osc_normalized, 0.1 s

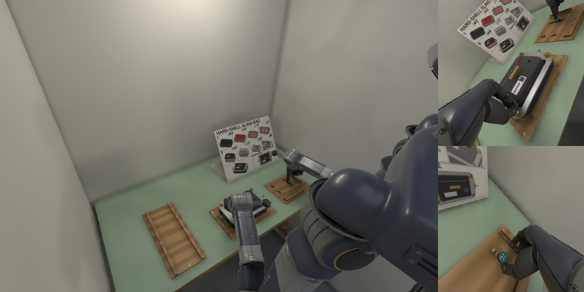R 533 -358 842, 0 0 -100, 25 -97 0, 23, tips 15 21 124, 15 73 126, 6 43 74, -10 41 66, -22 39 60. L 466 90 877, 1 0 -100, -86 51 -1, 0, tips 15 -42 124, 24 -49 125, 6 -49 125, -10 -41 61, -21 -40 55. Base. Camera 4 522 1623, 69 -49 -53, -57 -82 3

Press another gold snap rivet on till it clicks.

[0.001, 0.003, -0.033, 0.000, 0.000, 0.000, 0.52, 0.000, 0.000, 0.000, 0.000, 0.000, 0.000, 0.000, 0.000, 0.000, 0.000, 0.000, 0.000, 0.000, 0.000, 0.000, 0.002, -0.006, 0.041, 0.000, 0.000, 0.000, 1.00, 0.000, 0.000, 0.000, 0.000, 0.000, 0.000, 0.000, 0.000, 0.000, 0.000, 0.000, 0.000, 0.000, 0.000, 0.000, 0.000, 0.000, 0.000]
